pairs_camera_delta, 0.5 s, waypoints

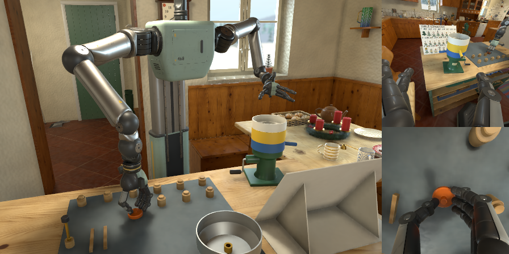R -194 283 961, 1 95 31, 70 -23 68, 24, tips 0 -22 144, 23 20 147, 0 20 146, -23 20 146. L 443 -157 1452, -9 56 -83, -99 -2 10, 126, tips 0 74 145, 23 -103 129, 0 -73 147, -23 -102 129. Base. Camera 607, -2 -95 -31

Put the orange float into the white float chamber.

R: position x=+0 y=+0 z=+0 rotation rx=+0.1 ry=+0.7 rz=-0.5 grip=-15 thumb thumb_x=+0 thumb_y=+7 thumb_z=+0 index index_x=+0 index_y=-9 index_z=+0 middle middle_x=+0 middle_y=-9 middle_z=+0 ring ring_x=+0 ring_y=-7 ring_z=+0 | L: position x=+0 y=+0 z=+0 thumb thumb_x=+0 thumb_y=+0 thumb_z=+0 index index_x=+0 index_y=+1 index_z=+1 middle middle_x=+0 middle_y=+0 middle_z=+0 ring ring_x=+0 ring_y=+0 ring_z=+0 | base forward=+0 left=+0 turn_left=+0.0
